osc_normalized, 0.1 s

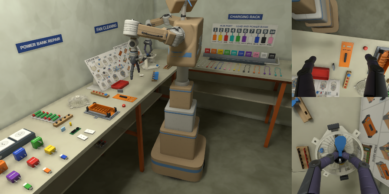R 464 -458 1011, 5 4 -100, 97 -23 4, 8, tips 0 -13 146, 0 12 146. L 315 277 1049, 1 0 -100, 0 100 0, 126, tips 0 75 146, 0 -74 147. Base. Camera -251 1601 1587, 31 -84 -46, -94 -33 -4

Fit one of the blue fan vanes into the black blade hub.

[-0.003, 0.005, -0.013, 0.000, 0.000, 0.000, 1.00, 0.000, 0.000, 0.000, 0.000, 0.000, 0.000, 0.000, 0.000, 0.000, 0.000, 0.000, 0.000, -1.00, 0.000, 0.000, 0.000, 0.000, 0.000, 0.000, 0.000, 0.000, 0.000]
